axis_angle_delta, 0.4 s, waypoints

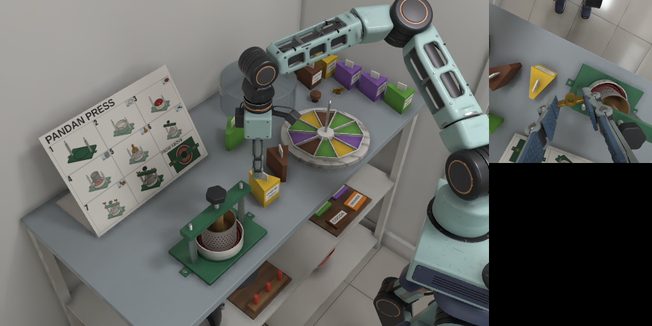R 507 73 1059, -1 -1 -100, -43 90 -1, 41. Base. Camera 125 907 1941, 32 -65 -69, -89 -45 0

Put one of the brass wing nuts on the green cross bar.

position: 2.8 2.8 -1.0; rotation: 0.02 -0.04 1.00 7.0; gripper: 3.2
base: 0.0 0.0 0.0
